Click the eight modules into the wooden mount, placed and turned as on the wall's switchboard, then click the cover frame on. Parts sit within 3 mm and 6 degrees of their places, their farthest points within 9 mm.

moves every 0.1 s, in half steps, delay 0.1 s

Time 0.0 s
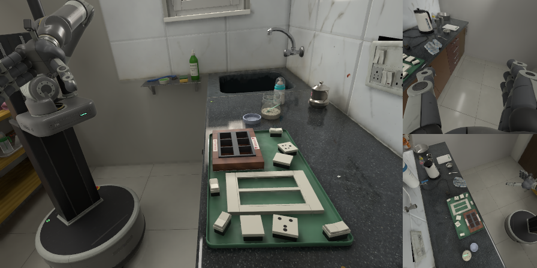C528 R393536387517541411402494479152t500408676i530590678m500590678r470590678e363492545

hold
B503500500
B510500500
B521500500
B531500500
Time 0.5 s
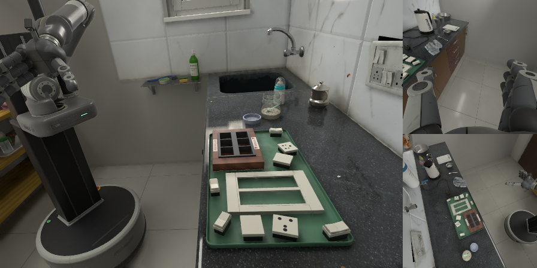C528 R396536385517541410402494479152t500408676i530590678m500590678r470590678e367492542

B540500499
B548500499
B555500500
B560500500
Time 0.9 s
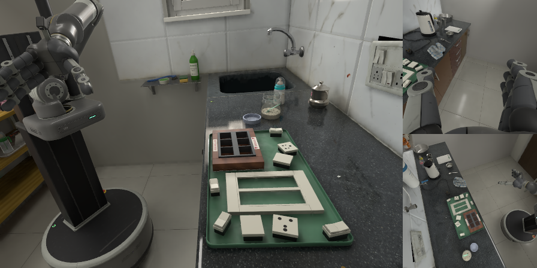C528 R414536372517541410402494479152t500408676i530590678m500590678r470590678e384492530

B563500499
B565500499
B566500499
B565500499
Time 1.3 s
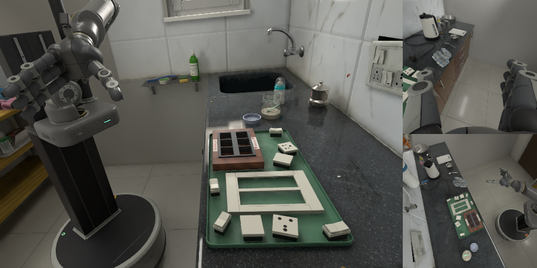C528 R437536356516541410402494479152t500408676i530590678m500590678r470590678e408492514

B561500499
B556500500
B551500500
B544500500
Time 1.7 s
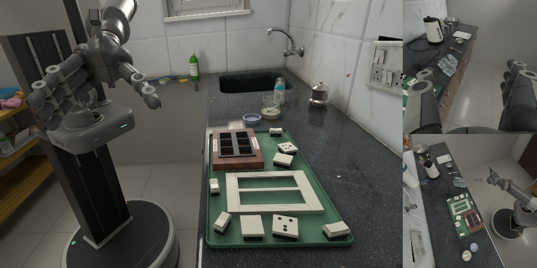C528 R458536341516541410402493479152t500408676i530590678m500590678r470590678e429492499

B535500500
B525500500
B515500500
hold
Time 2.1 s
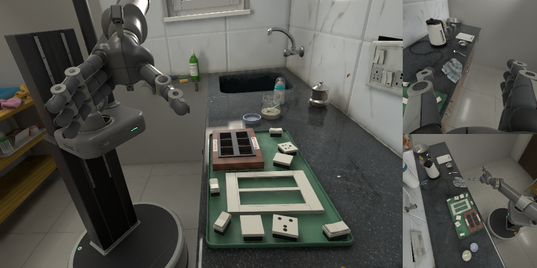C528 R468536334516542410402493479152t500408676i530590678m500590678r470590678e439492492

hold
B500500500
Ri500503499r500503499
Ri500513494r500513494
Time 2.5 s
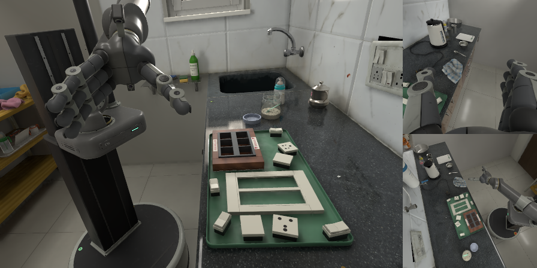C528 R468536334516541410402494479152t500408676i530591678m500590678r470591678e439492492

Ri500520490r500520490
Ri500528483r500528483
Ri500521485r500521485
Ri500511491r500511491
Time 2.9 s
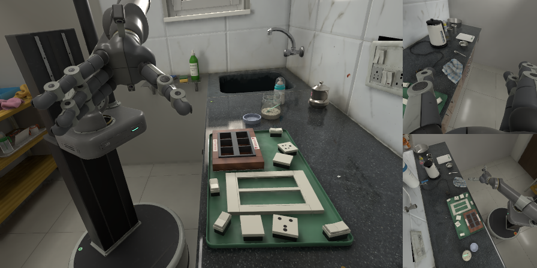C528 R468536334516541410402494479152t500407676i530619662m500590678r470619662e439492492

Ri500505496r500505496
hold
Rt500501500i500507494m500499500r500507494
R502502500502502500500t500505500m500495500
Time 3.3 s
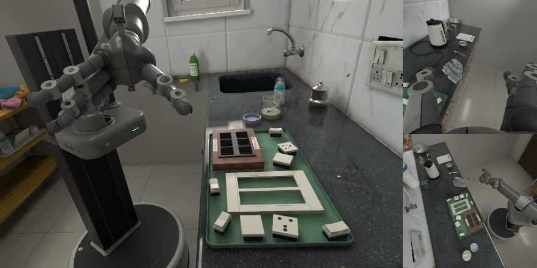C528 R468536334516541410402494479152t500408676i530622660m500590678r470622660e439492492

R506506501504504501500
R512512502506504501500t500504500m500496500
R514516503508504500500t500504500m500496500
R514520503510506500500t500504500m500496500
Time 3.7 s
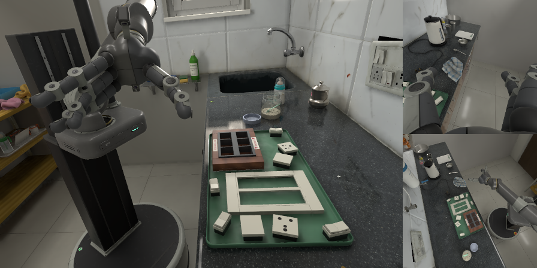C528 R470539335513545412402494482147t500413676i530625657m500584679r470625657e446498493

R516522503510506500500m500496500
R518524504510504502500t500503499m500496499
R516522503510502500500t500503499m500496499
R516524503510502500500t500503500m500496500
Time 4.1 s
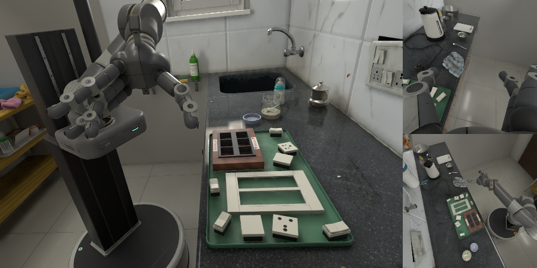C528 R474544336510552415401495485136t500418676i530625657m500578678r470625657e453504492

R518524504510500500500t500503500m500495500
R518524504508498500500t500504500m500495500
R516526503508496500500t500504500m500495500
R515526505508494500500t500504500m500495500
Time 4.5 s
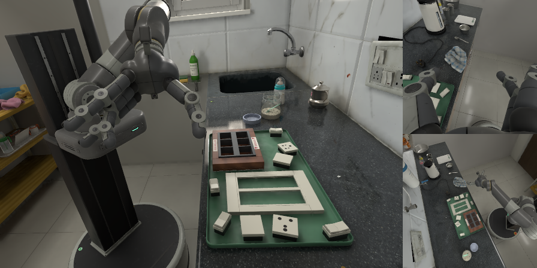C528 R478550337510558419401496484127t500422676i530625657m500572678r470625657e455504490

R517526506508494500500t500503500m500495500
R516524503506492499500t500503500m500495500
R516524503506490501500t500503500m500495500
R514524503506490501500t500504500m500495500
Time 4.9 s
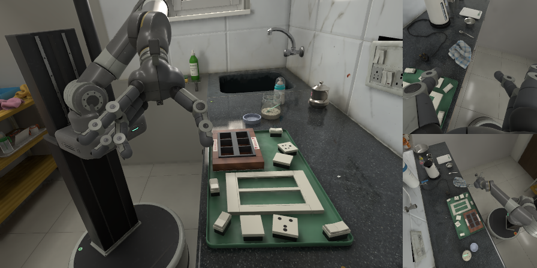C528 R482556338515562423403496478117t500426676i530625657m500566678r470625657e452499487

R514524503504490499500t500504500m500495500
R513522505504490499500t500504500m500495500
R511520504504490501500t500504500m500495500
R512520502502488500500t500504500m500495500
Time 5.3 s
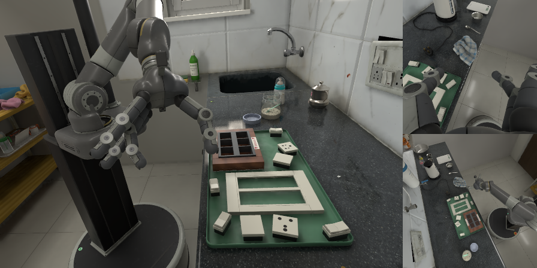C528 R485561339520564426405497471107t500430676i530625657m500560678r470625657e448493483

R510520502502488498500t500505500m500495500
R508516502502490498500t500505500m500495500
R510516502502490500500t500505500m500495500
R510516502502490500500t500505500m500495500
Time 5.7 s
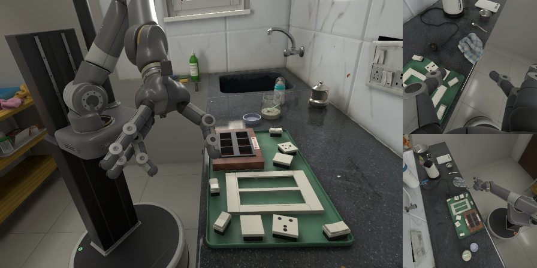C528 R487565339527565429407497462096t500435676i530625657m500555678r470625657e441484476

R508516502502488498500t500505500m500495500
R505516503502488498500t500505500m500495500
R507516504502490500500t500505500m500495500
R508514502500490500500t500505500m500495500
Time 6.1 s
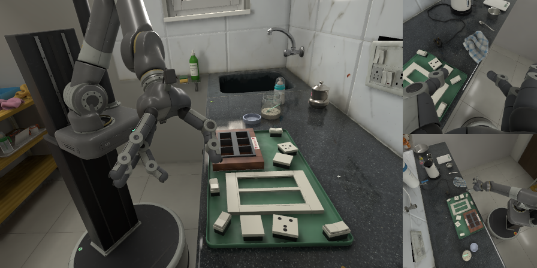C528 R489568340533566432411498455086t500440676i530625657m500549678r470625657e432477467

R508514502500488500500t500504500m500495500
R504514501502488498500t500504500m500495500
R506514501502488498500t500504500m500495500
R508516502500490500500t500504500m500495500
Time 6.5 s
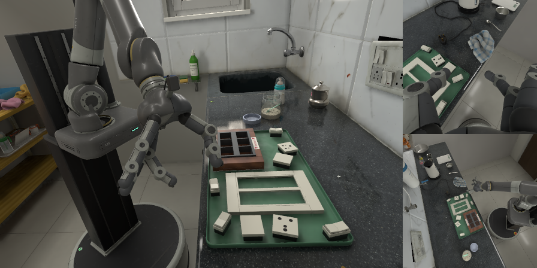C528 R491572340539566436415498447075t500444676i530625657m500543678r470625657e421470453

R506514501500490500500t500505500m500495500
R506512501500490500500t500505500m500495500
R504510501500490500500t500505500m500495500
R504506501500492498500t500505500m500495500
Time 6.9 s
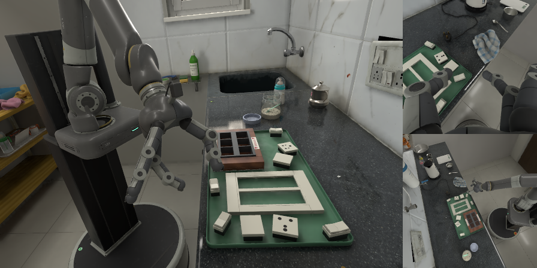C528 R492575341543566439420498441065t500449676i530625657m500538678r470625657e412467442

R504506501500492498500t500505500m500495500
R504506501t500505500m500495500
R504506503502494500500t500505500m500495500
R504506503500492500500t500505500m500495500
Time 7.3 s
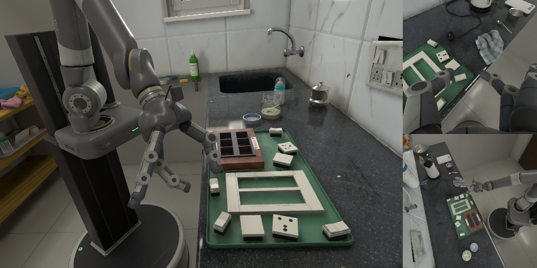C528 R493576341546566441422498437054t500455676i530625657m500532678r470625657e409467437

R502506500500492498500t500505500m500495500
R504506501500492498500t500505500m500495500
R506506501500492500500t500505500m500495500
R504506501500492500500t500505500m500495500
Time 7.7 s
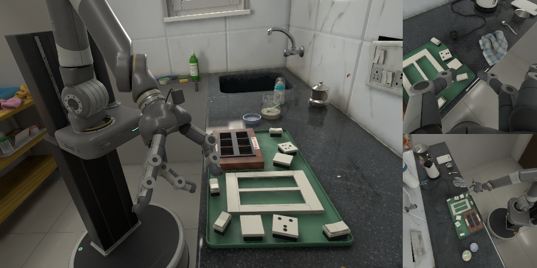C528 R494578341550566444426499433043t500460676i530625657m500526678r470625657e408467433

R506508501500490498500t500506500m500495500
R504510501500490498500t500506499m500495500
R505512503500488500500t500506499m500495500
R507512504500488500500t500506500m500495500
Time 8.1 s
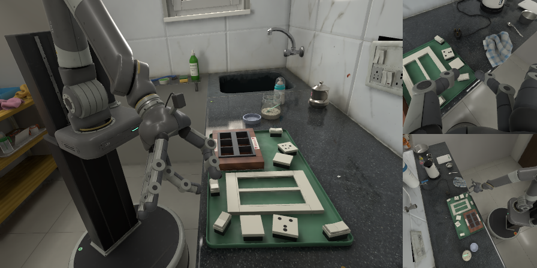C528 R495580341555566448432499427030t500466676i530625657m500520678r470625657e408467430

R506512501500488498500m500495500
R504510501500488498500t500504500m500495500
R504510503500490500500t500505500m500495500
R505510503500490500500t500505500m500497500
